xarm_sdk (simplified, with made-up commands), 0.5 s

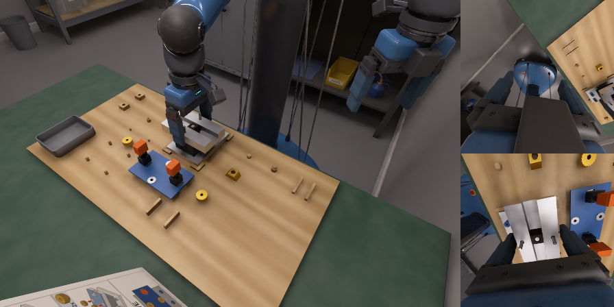R 374 -317 76, 0 0 -100, 76 -64 1, 88. L 468 40 202, 0 0 -100, 0 -100 0, 94. Base. Camera 823 -280 481, -66 8 -74, 10 99 2
right.set_servo_cartesian([373.9, -316.5, 76.5, 179.7, 0.0, 49.8])
right.set_gripper_position(792)
left.set_servo_cartesian([468.0, 40.3, 201.6, -180.0, 0.0, 0.0])
left.set_gripper_position(850)
base.move(0.0, 0.0, 0.0)

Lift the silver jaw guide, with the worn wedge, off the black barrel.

right.set_servo_cartesian([374.2, -316.5, 79.0, 179.6, 0.0, 49.9])
right.set_gripper_position(596)
left.set_servo_cartesian([468.0, 40.4, 201.7, -180.0, 0.0, 0.0])
